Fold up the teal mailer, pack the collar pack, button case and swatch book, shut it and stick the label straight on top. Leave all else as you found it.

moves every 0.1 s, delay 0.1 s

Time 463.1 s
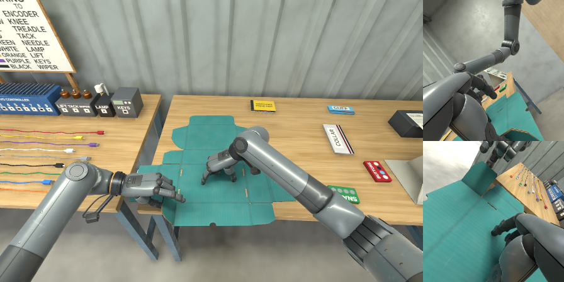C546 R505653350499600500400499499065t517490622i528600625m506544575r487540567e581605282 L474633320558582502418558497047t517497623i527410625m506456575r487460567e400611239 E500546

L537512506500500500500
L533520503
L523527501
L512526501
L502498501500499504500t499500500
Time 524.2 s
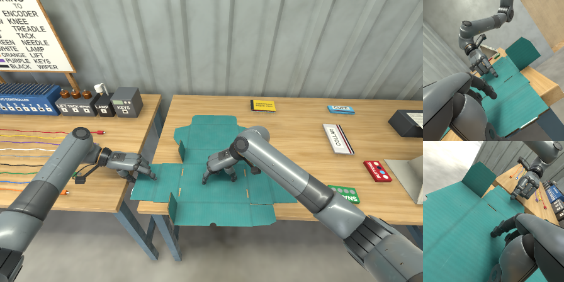C546 R505652350498600500400498499063t518491621i528597626m506544575r487540567e581605282 L439651351543590501410543498047t517497623i527410625m506456575r487460567e399601268 E500546

L497485501500500483500t500499500
L499483501500500485500
L502482501500500488500
L507482501500500493500t499499501
L511483500t499498501
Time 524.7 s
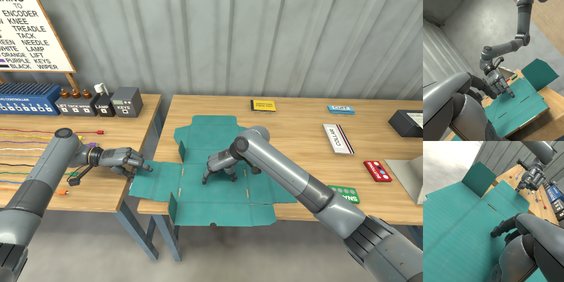C546 R505652350498600500400498499063t518491621i528597626m506544575r487540567e581605282 L439641351566575502425566498048t517498623i527410625m506456575r487460567e401602269 E500546

L513482500
L512481501
L512482501
L514483501t501497500
L515483501
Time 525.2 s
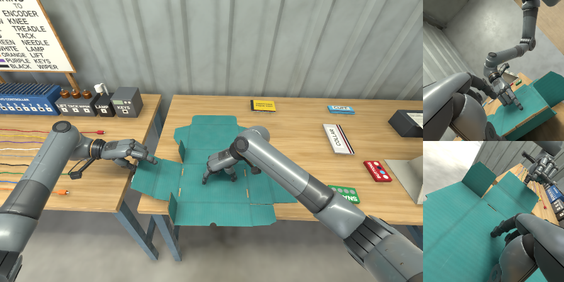C546 R505652350498600500400498499063t518491621i528597626m506544575r487540567e581605282 L446631351567575502425567498048t516498624i527410625m506456575r487460567e400602267 E500546

L512485501500501500500
Rt499501501 L495495501500501504500
L477504501500500508500
L470506502500499512500
L475505502499500515500e486484500
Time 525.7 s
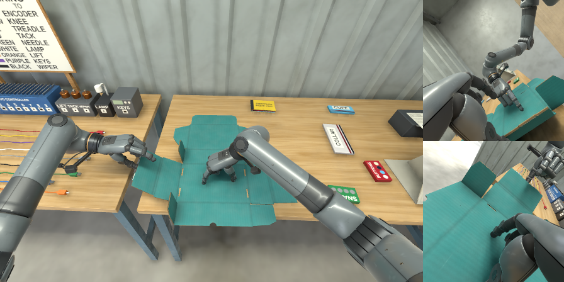C546 R505652350498600500400498499062t517492622i528597626m506544575r487540567e581605282 L443627351560580502420560498046t517496624i527410625m506456575r487460567e397600266 E500546

L491501502499500518500t501500500
L506496501500500519500t500501500
L514493501500500519500
L514492501499500518500
L509495501500500511500
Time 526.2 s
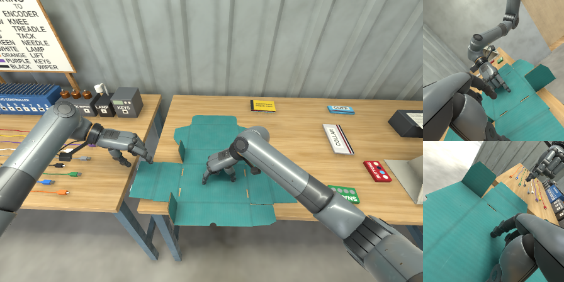C546 R505652350498600500400498499062t517492622i528597626m506544575r487540567e581605282 L441627351530595501405530498046t517496624i527410625m506456575r487460567e392594267 E500546

Rt500500499 Lt500501500
Rt501500500
hold
Rt500501500
hold
hold
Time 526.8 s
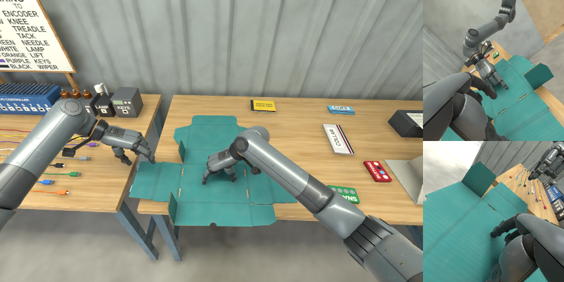C546 R505652350498600500400498499063t517491622i528597626m506544575r487540567e581605282 L442626351524597501403524498047t517497624i527410625m506456575r487460567e391592267 E500546

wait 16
Rt500501500
R503507500t500504503i499494502 L501501501t500501500i500499501
R506495500t499513503i499493500 L516503501499500502500t500507500i501493501
R510478501t500508502i500496500 L538507501499500505500t500512499i501488500
R519467507501501500500t500517501i499492501m500500498r500500498 L552508500500501507500t500514498i501487498
R530470513501502502500t501525499i499482501m500500497r500500497 L555507498501501508500
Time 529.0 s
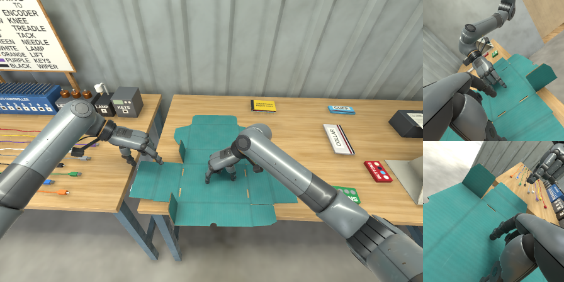C546 R507648350500600500400500499050t517501625i527590626m506544575r487540567e583604282 L450627351521598500402521498058t517504624i528402626m506456575r487460567e393593269 E500546

R539480518500502504500t500496499i501504498m500500501r500500501 L554507498501501508500
R544488524499502505500t500491498i501507497m500500502r500500502 L553509499500501507500
R545494527500503505500t499488499i501511498 L552510500500501507500
R543498529500503506500t500500499i500501500 L551511499500501507500
R537503527501506508500t500499500i500499500 L545519498501500505500
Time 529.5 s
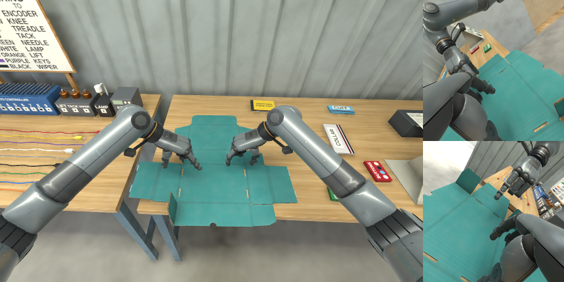C546 R527638361493600500400493503047t517504624i528591625m506544575r487540567e590598282 L478632350506600499400506500070t517513622i529396624m506456575r487460567e404596279 E500546

R529508525502510511500 L537531499501500503500
R524513524502512513500 L524537499
R521515525503512513500 L512535500
R518516523503510511500 L504530500
R513516518502508509500 L501522500
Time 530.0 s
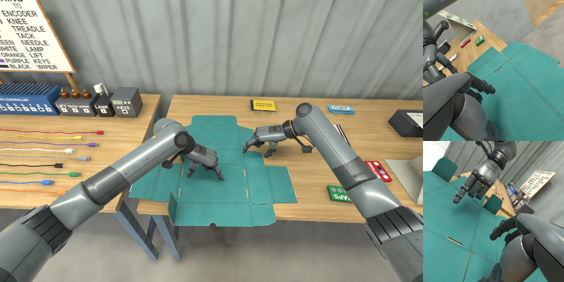C546 R542643376472596506406471520047t517503624i527590625m506544575r487540567e589598284 L495648350500600500400500501070t517513622i529396624m506456575r487460567e415600284 E500546

R508515511501505506500 L500513500
R504513503
R501509500 L499504499500500501500
R500507500500501499500
R500507500 Li500498499
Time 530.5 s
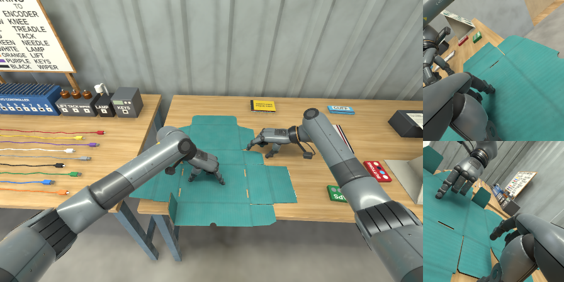C546 R546648382464593511411462526046t517504624i527590625m506544575r487540567e585598287 L496653350501600501400501501071t517513622i529396624m506456575r487460567e417602284 E500546

hold
Rt499498500 Li500497499
R500505499
R500503500t499497500 Lt501499501
Li500497499
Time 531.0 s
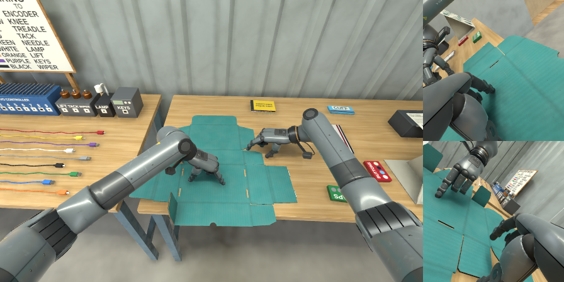C546 R546648381465593511411464527045t517505624i527590625m506544575r487540567e586598287 L496653350501600501400501501071t517513622i529395624m506456575r487460567e417602284 E500546

R500503500t499496500
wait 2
Rt499497499
hold
Rt499496499
hold
Lt501499500
hold
Rt498496500 Li500499500
hold
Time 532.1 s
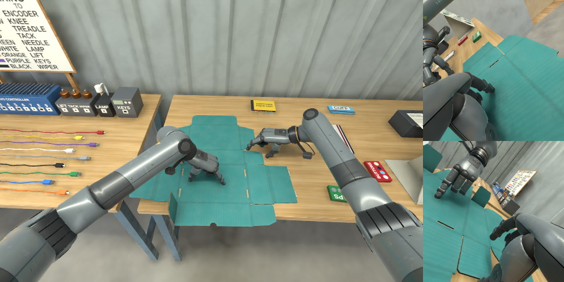C546 R546648381465593511411463527047t517503623i527590625m506544575r487540567e586598286 L496653350500600501400500501071t517513621i529394623m506456575r487460567e417602284 E500546

Lt501498500
Lt501497500
Lt501496501
Lt501495501i500501500
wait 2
Li500501501
hold
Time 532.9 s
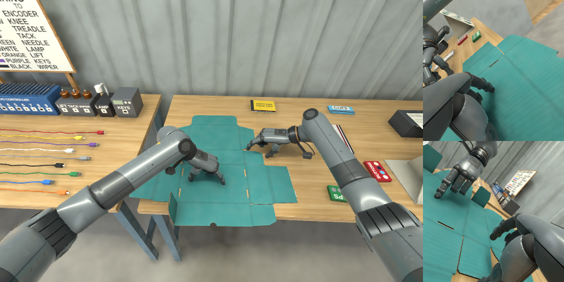C546 R546648381465593511411463527047t517504624i527590625m506544575r487540567e586598286 L496653350500600501400500501069t518511621i529393623m506456575r487460567e417602284 E500546

Rt499495499 L500506500t500497501i500502501
L500508500t500497501
L500508500
hold
Li500501500
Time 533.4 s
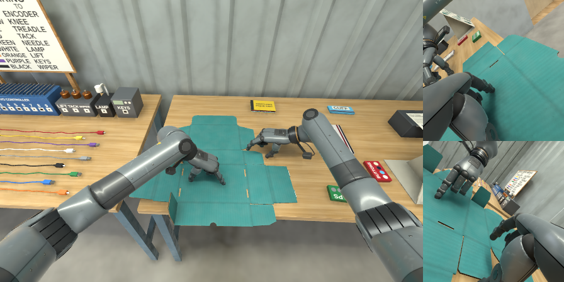C546 R546648381464593511411463527047t516503623i527590625m506544575r487540567e586598287 L496653350500600501400500501069t518511622i529395624m506456575r487460567e417602284 E500546

hold
Rt500496500
hold
Rt500497500 Li500502500
Rt500497499
Lt499496501i499504501
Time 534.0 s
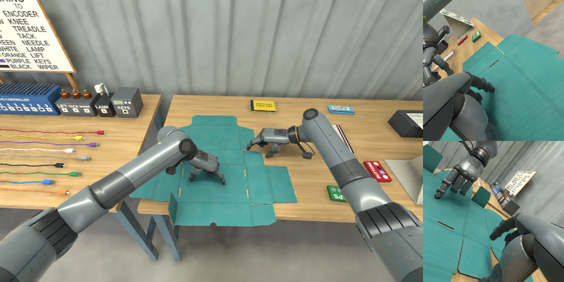C546 R546648381464593511411463527047t516503624i527590625m506544575r487540567e586598287 L496653350500600501400500501070t518511622i529394623m506456575r487460567e417602284 E500546

L499508500i499506502
Rt501497500 Li499508503
Li499510503
Rt501498500 Li499511503
Li499512503
Rt501498500 Li499513503
Rt501498500 Li499513503
R499503501 Li499513503
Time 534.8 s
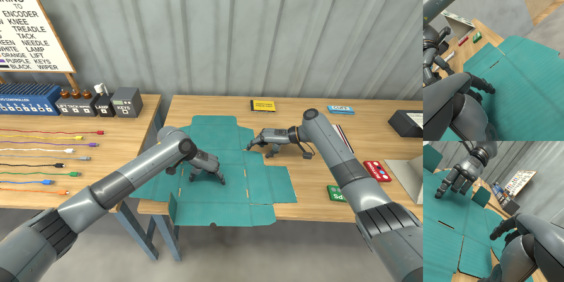C546 R546648382464593511411463527046t517504623i527590625m506544575r487540567e585598287 L496653350501600500400501501069t517512622i529397624m506456575r487460567e417602284 E500546

Rt501498500
R499503500 Li499513503
hold
Rt501499500
hold
Rt501500500 Lt500496500
hold
Lt500496501
L496509500
Rt501500501
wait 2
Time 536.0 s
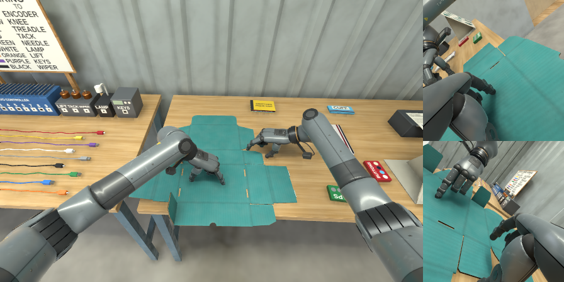C546 R546648381465593511411463527046t517504623i527590625m506544575r487540567e585598287 L496653350501600500400501501067t517511622i529399625m506456575r487460567e417602284 E500546

Rt501500500
hold
hold
Lt500497500
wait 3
R500503500
L497509501
hold
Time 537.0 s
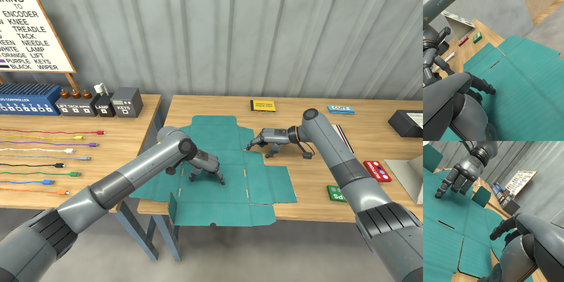C546 R546648381465593511411463527046t517504623i527590625m506544575r487540567e585598287 L496653350501600500400501501067t517511621i529398625m506456575r487460567e417602284 E500546

hold
Lt501497501
Rt501499500
hold
hold
L496509500
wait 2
R498501499500500502500
R496499498501500504500
R493499499t501499500
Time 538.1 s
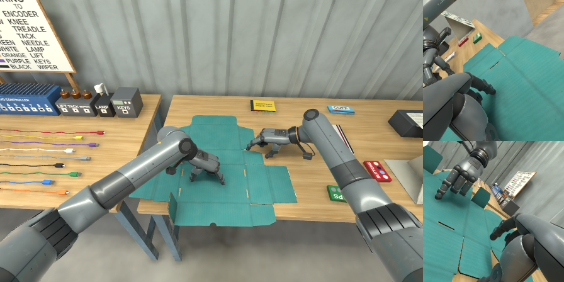C546 R546648381463592511412461527046t517504623i527590625m506544575r487540567e585598286 L497653350501600500400501502067t517511622i529399625m506456575r487460567e417602284 E500546

R491500501t500499500
R489501501t499499500
R490500501
R495498501500499503500
R499495501501499505500t500502500
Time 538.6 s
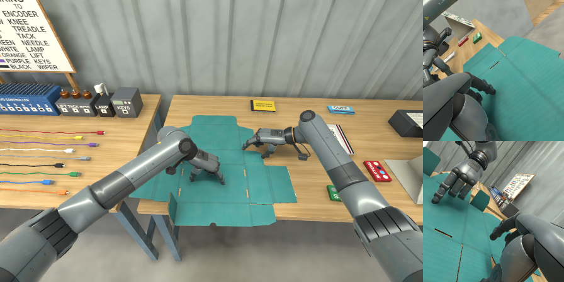C546 R541647381461591512413459526050t516500623i527590625m506544575r487540567e585600285 L497653350501600500400501502067t517511622i529399625m506456575r487460567e417602284 E500546

R499491501501500504500
R497490501t501505501 L495509500
R497491501t501506501
R497493502t501507501
R496494502t501507501 L496509500
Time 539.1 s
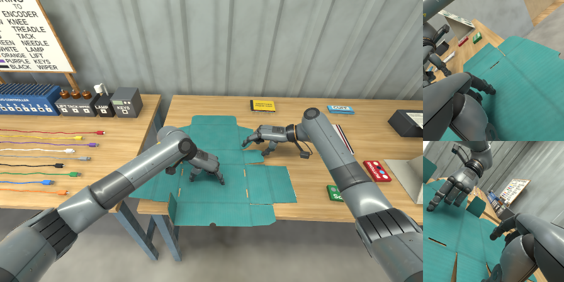C546 R540643380457589513414455526051t516500623i527590625m506544575r487540567e585600285 L496653350501600500400501502066t517511622i529399625m506456575r487460567e417602284 E500546

R496493501t502508501
R497494501t501500500
R498495501t500498500
R497495501
R499496501t499498500
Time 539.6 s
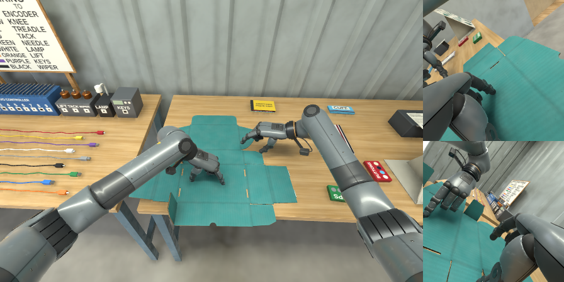C546 R539639380457589513414455526046t517505624i527590625m506544575r487540567e586600284 L496653350501600500400501501066t517510622i529399625m506456575r487460567e417602284 E500546

R507500502499500496500
R516505502498500492500
R516513502497500490500
R511519502496500489500
R504521502496500490500
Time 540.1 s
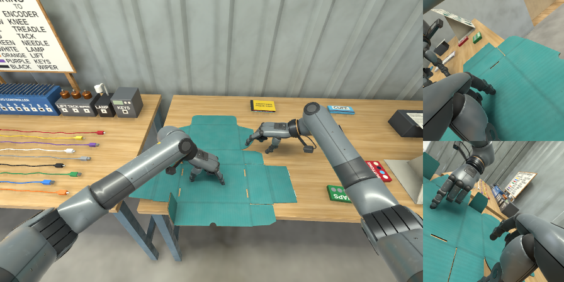C546 R544642381468594510410466527047t517503624i527590625m506544575r487540567e587598285 L496653350501600500400501501066t517510622i529399625m506456575r487460567e417602284 E500546

R499518502497500492500
R497511501499500495500
hold
hold
hold
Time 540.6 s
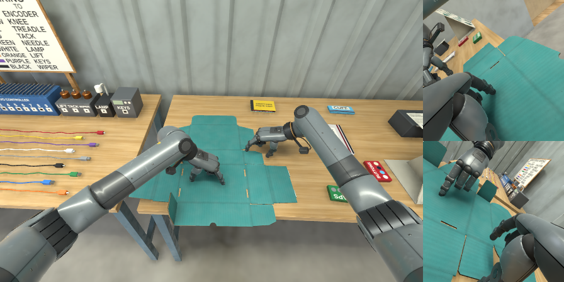C546 R545648381477597507407476528047t517503624i527590625m506544575r487540567e586597287 L496653350501600500400501501066t517510622i529399625m506456575r487460567e417602284 E500546

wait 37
Lt500498500
hold
hold
R500501501501500505500
R500502500503500510500
R500502500503500512500
R500501501503500512500
R497501501502500507500
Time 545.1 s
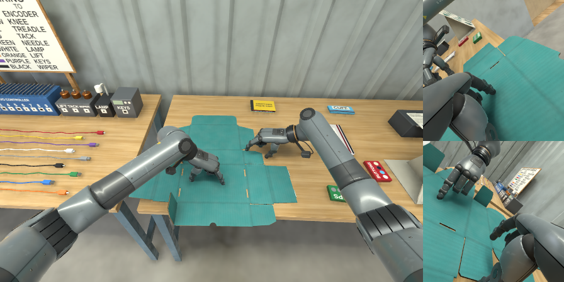C546 R545648381466593510411464527047t517503624i527590625m506544575r487540567e585599286 L496653350501600500400501501067t517511622i529399625m506456575r487460567e417602284 E500546

R492502500
R490501501
R491501501
hold
Rt501502500
